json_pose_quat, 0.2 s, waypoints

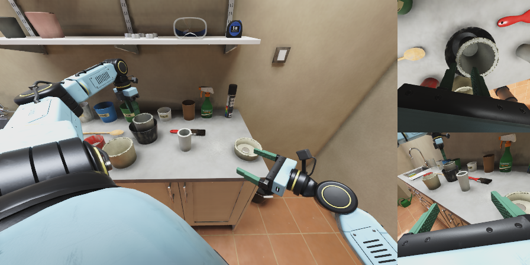R 414 138 166, 0 98 -20, 100 0 -1, 110. L 286 725 180, 4 -9 -100, 26 -96 9, 32. Camera 83 60 527, 56 54 -63, 70 -72 0
{"right": {"position": [0.414, 0.138, 0.166], "rotation": [0.449, -0.550, -0.545, -0.446], "gripper": 0.110}, "left": {"position": [0.286, 0.725, 0.180], "rotation": [0.046, 0.990, 0.131, 0.012], "gripper": 0.032}}

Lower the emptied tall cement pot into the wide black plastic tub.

{"left": {"position": [0.272, 0.703, 0.202], "rotation": [0.048, 0.990, 0.131, 0.008], "gripper": 0.072}}
